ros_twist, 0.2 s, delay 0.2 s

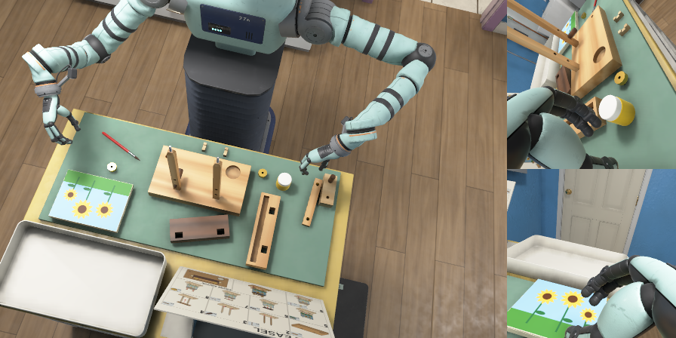R 514 -351 182, 19 59 -79, 98 -15 13, 33, tips 13 16 104, 20 62 105, 6 62 105. L 417 327 115, 17 6 -98, -42 91 -2, 34, tips 12 -16 104, 20 -63 105, 6 -62 105. Base. Camera 999 161 1312, -41 -1 -91, -21 97 9

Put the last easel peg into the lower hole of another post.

right_twist: {linear: {x: 0.000, y: 0.000, z: 0.000}, angular: {x: 0.00, y: 0.00, z: 0.00}}
right_gripper: {position: 0.034}
right_thumb: {thumb_x: 0.000, thumb_y: 0.000, thumb_z: 0.000}
right_index: {index_x: 0.000, index_y: 0.000, index_z: 0.000}
right_middle: {middle_x: 0.000, middle_y: 0.000, middle_z: 0.000}
left_twist: {linear: {x: -0.018, y: 0.103, z: -0.010}, angular: {x: -0.13, y: 0.27, z: 0.13}}
left_gripper: {position: 0.034}
left_thumb: {thumb_x: 0.000, thumb_y: 0.000, thumb_z: 0.000}
left_index: {index_x: 0.000, index_y: 0.000, index_z: 0.000}
left_middle: {middle_x: 0.000, middle_y: 0.000, middle_z: 0.000}
cmd_vel: {linear: {x: 0.000, y: 0.000}, angular: {z: 0.00}}
